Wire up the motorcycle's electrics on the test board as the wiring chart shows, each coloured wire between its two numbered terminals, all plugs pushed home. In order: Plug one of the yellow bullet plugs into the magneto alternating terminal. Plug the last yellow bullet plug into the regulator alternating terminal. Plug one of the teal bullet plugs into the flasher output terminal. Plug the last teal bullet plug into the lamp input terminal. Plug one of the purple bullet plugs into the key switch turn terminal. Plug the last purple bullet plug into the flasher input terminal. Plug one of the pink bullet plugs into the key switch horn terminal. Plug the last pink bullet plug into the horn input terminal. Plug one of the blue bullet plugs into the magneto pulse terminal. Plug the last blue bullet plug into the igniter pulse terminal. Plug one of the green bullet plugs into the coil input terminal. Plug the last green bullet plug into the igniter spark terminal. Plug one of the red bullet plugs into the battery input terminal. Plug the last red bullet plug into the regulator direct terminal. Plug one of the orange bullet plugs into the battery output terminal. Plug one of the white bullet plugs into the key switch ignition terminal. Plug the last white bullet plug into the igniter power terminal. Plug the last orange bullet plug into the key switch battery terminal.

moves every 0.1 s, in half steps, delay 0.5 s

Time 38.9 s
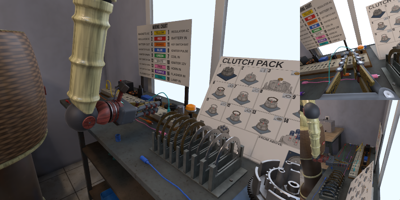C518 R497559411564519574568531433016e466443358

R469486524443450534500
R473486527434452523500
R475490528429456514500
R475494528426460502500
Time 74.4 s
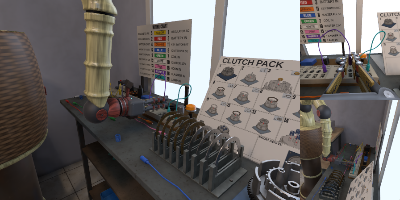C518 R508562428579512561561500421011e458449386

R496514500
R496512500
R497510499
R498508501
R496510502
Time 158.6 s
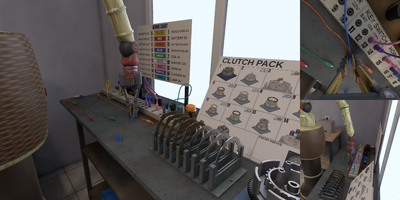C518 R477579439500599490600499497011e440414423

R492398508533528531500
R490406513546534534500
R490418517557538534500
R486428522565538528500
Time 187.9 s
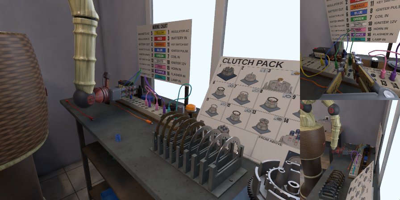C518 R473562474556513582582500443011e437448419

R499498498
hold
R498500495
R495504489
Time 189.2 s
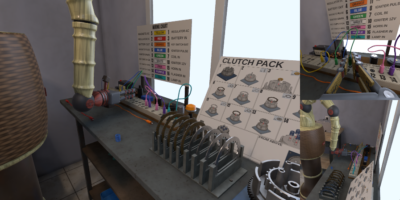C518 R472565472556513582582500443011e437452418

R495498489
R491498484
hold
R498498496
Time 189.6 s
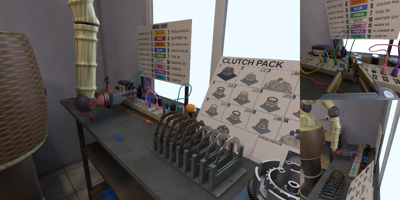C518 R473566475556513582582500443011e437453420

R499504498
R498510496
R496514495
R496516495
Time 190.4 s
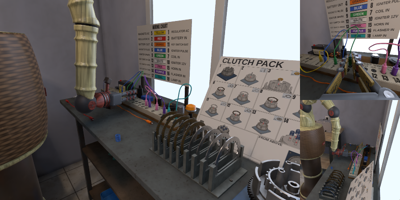C518 R473567474556513582582500443011e437454420

R496512495
R496508495
R498504496
R499502498
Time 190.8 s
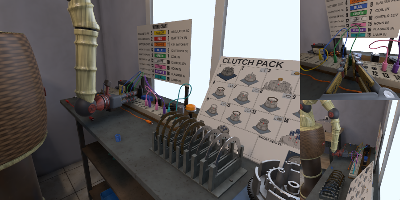C518 R473569474556511582582500443011e437457420

hold
hold
R499496498500500500500
hold
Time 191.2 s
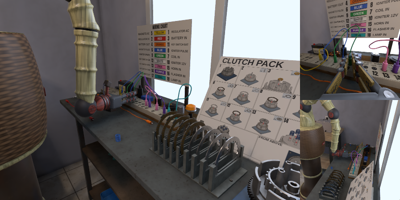C518 R473569474556511582582500443011e437457420

hold
hold
R498496496
hold
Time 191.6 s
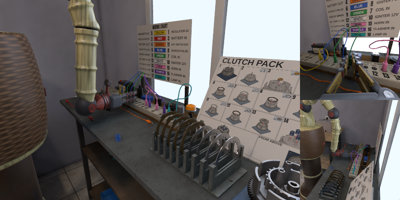C518 R473569474556512582582500443011e437456420

hold
hold
R498496496500500500510
R498496496500500500505
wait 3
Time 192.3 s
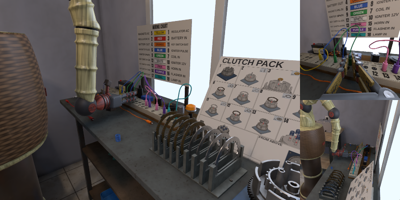C518 R473569474556512582582500443011e437456419

hold
R498496496
R492496486498500501500
R480494474
R460484454497498503500
R442472443493496505504
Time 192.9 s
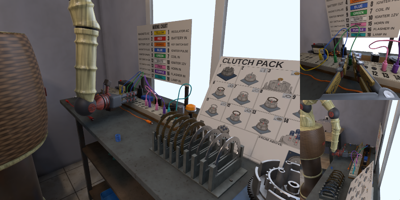C518 R473569473556512582582500443016e437456419

R424460442486486504500
R413456455481474502500
R410458479475458498500
R410464500471444493500
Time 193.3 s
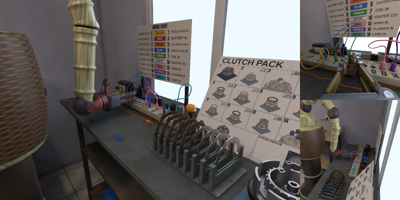C518 R471569471556513582583499444016e438455418

R417472519470432482500
R422478526472424475500
R429484531475420467500
R433486532479418463500
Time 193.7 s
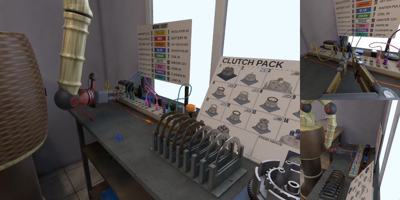C518 R456562461548522585587497451018e439444410

R437488530482416460500
R440490528484414454500
R445492529488414453500
R447492528490414452500
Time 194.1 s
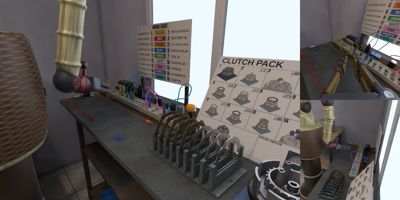C518 R439556463513538592598482494020e440426404

R451492528493412450500
R450492526497412449500
R452494525499412448500
R452494525502412449500
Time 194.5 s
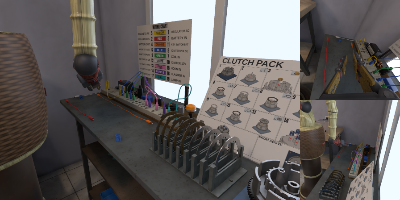C518 R426554469475552582577459549020e438414410

R454494525504410450500
R453496523507410451500
R456496524510408452500
R454498525510408454500
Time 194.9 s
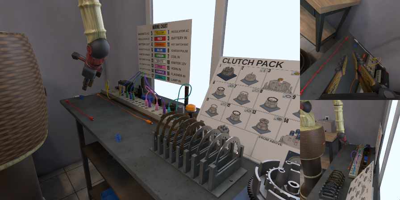C518 R416554475453568557519445581020e429405421

R455498526513408455500
R453500527516406456500
R450504526517406460500
R447510528516406462500
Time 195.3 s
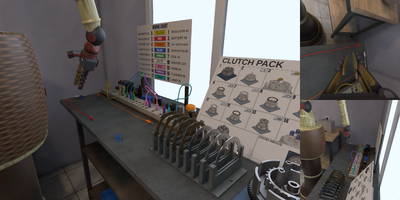C518 R407554480454584528449449569020e415397432

R445522533514412468500
R443534534512422473500
R446546532510440483500
R455550526509458490500
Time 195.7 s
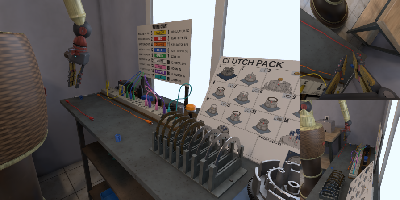C518 R398554486471595510406470515020e400392439

R471544513505478496500
R486530504504492498500
R496512500
hold
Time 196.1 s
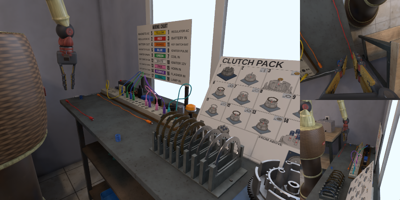C518 R387559493489599507412494453020e386394446

hold
R501496497500500500500
hold
hold
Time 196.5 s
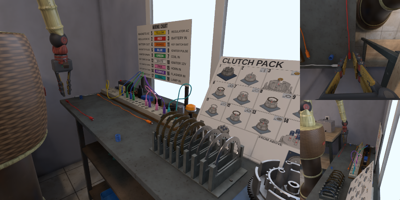C518 R380568498493599508423500436020e380402451

R499508498
R502518499
R502532499497500499500
R502538499
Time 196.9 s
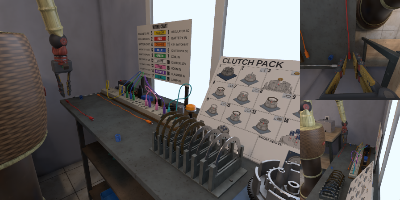C518 R380569498493599509423500436020e380403451

R502536499
R501526497
R501514497
hold
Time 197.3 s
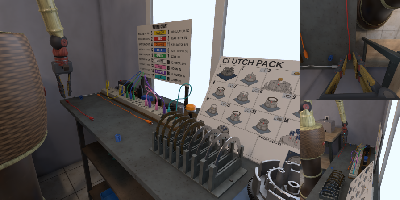C518 R380571498493599509423500436020e380405452

R500502496502500499480
hold
hold
R500502496500500500500
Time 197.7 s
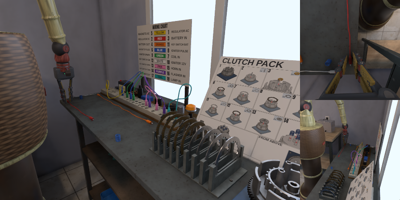C518 R381578498493599507423499436020e381411456

hold
hold
hold
hold
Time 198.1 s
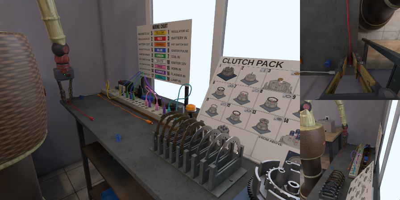C518 R380579498493599508423500436020e381412456

hold
hold
R502488499
R504472500
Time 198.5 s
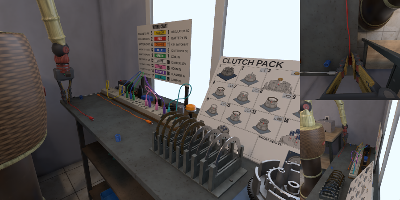C518 R380579498493599507423499436012e381412456

R513446501498492496500
R520428500492482492500
R530422504485470485500
R541426508477462477500
